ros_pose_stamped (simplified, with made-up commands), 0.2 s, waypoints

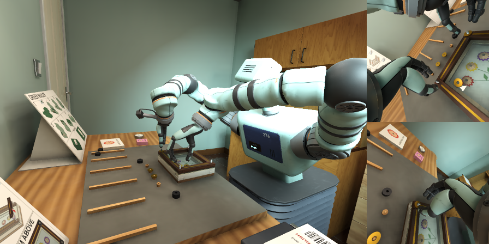R 564 -118 917, 0 0 -100, -42 -91 0, 28, tips 13 19 104, 20 59 105, 5 60 105. L 555 43 918, 0 0 -100, -97 25 0, 28, tips 13 -19 104, 20 -60 105, 5 -60 105. Base. Camera 783 514 1131, -43 -88 -19, -90 43 5
right_pose: {position: {x: 0.5640, y: -0.1182, z: 0.9167}, orientation: {x: 0.977, y: -0.213, z: 0.000, w: 0.001}}
right_gripper: {position: 0.0276}
right_thumb: {thumb_x: 0.0128, thumb_y: 0.0194, thumb_z: 0.1041}
right_index: {index_x: 0.0202, index_y: 0.0595, index_z: 0.1055}
right_middle: {middle_x: 0.0054, middle_y: 0.0597, middle_z: 0.1051}
left_pose: {position: {x: 0.5548, y: 0.0429, z: 0.9177}, orientation: {x: 0.611, y: -0.791, z: 0.000, w: 0.001}}
left_gripper: {position: 0.0280}
left_thumb: {thumb_x: 0.0126, thumb_y: -0.0192, thumb_z: 0.1042}
left_index: {index_x: 0.0200, index_y: -0.0599, index_z: 0.1054}
left_middle: {middle_x: 0.0054, middle_y: -0.0597, middle_z: 0.1050}
base: {forward: 0.0000, left: 0.0000, turn_left: 0.000}

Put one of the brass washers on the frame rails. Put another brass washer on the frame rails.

right_pose: {position: {x: 0.5547, y: -0.1389, z: 0.9248}, orientation: {x: 0.997, y: -0.082, z: 0.000, w: 0.001}}
right_gripper: {position: 0.0280}
right_thumb: {thumb_x: 0.0129, thumb_y: 0.0195, thumb_z: 0.1041}
right_index: {index_x: 0.0202, index_y: 0.0595, index_z: 0.1054}
left_pose: {position: {x: 0.5547, y: 0.0428, z: 0.9172}, orientation: {x: 0.611, y: -0.791, z: -0.003, w: -0.001}}
left_gripper: {position: 0.0279}
left_thumb: {thumb_x: 0.0128, thumb_y: -0.0193, thumb_z: 0.1042}
left_index: {index_x: 0.0203, index_y: -0.0608, index_z: 0.1053}
left_middle: {middle_x: 0.0052, middle_y: -0.0596, middle_z: 0.1048}
base: {forward: 0.0004, left: 0.0003, turn_left: 0.000}
